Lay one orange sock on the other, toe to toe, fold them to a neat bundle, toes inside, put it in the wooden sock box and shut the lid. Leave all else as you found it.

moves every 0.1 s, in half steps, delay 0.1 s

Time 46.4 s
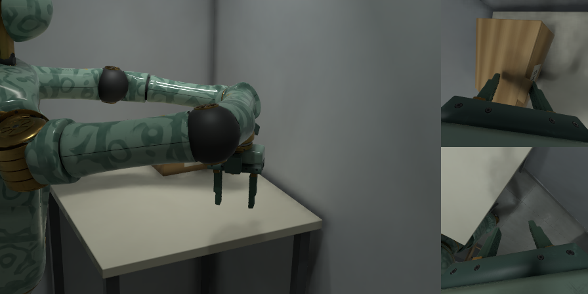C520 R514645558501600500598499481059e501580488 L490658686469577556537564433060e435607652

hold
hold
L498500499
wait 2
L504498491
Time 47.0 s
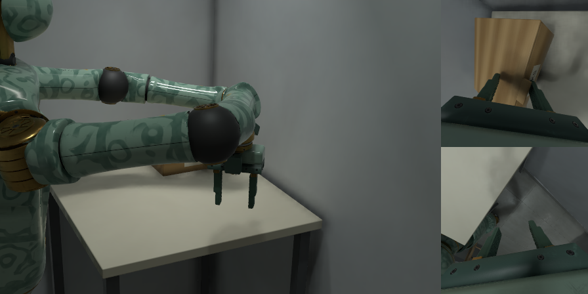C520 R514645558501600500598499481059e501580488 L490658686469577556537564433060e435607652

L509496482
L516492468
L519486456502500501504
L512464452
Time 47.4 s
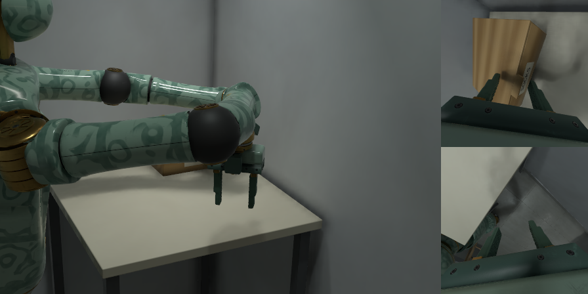C520 R514645558501600500598499481059e501580488 L493657680469577556536564433064e438607647

L505444453501500498504
L499432457e499456511
L494432462e502442505
L494446471e502444501
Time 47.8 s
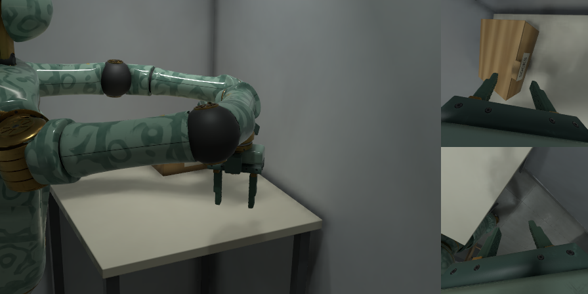C520 R514645558501600500598499481059e501580488 L493642670470576557537565433068e438598648

L494464479e501456498
L496482489
L497492496499498502503
hold
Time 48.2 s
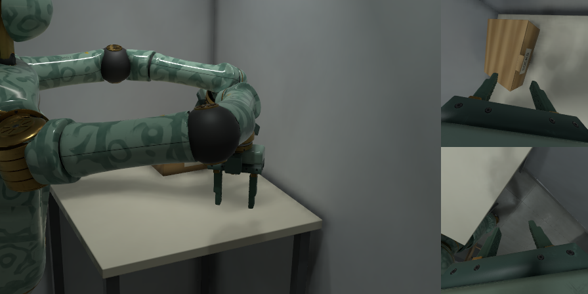C520 R514645558501600500598499481059e501580488 L493639668469576557537565433071e438592648

L499498502500500500500
hold
hold
L498500499
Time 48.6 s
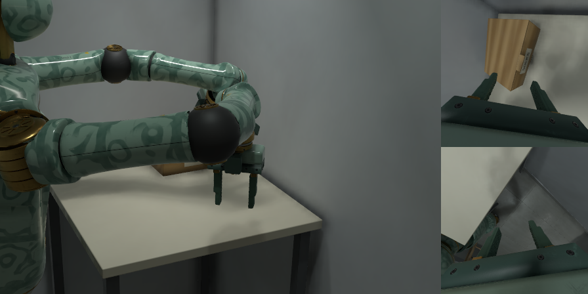C520 R514645558501600500598499481059e501580488 L493639668469576557537565433071e438592648

hold
hold
hold
hold
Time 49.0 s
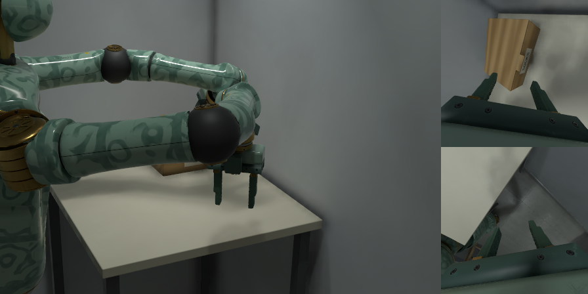C520 R514645558501600500598499481059e501580488 L493639668469576557537565433071e438592648

hold
hold
hold
hold
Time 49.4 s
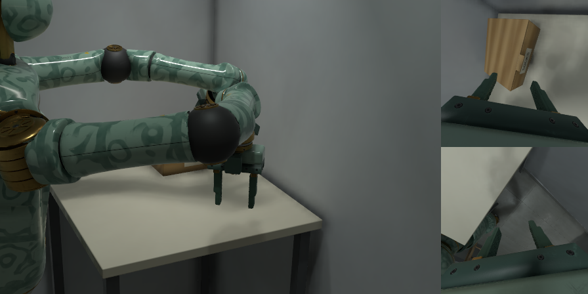C520 R514645558501600500598499481059e501580488 L493639668469576557537565433071e438592648

done
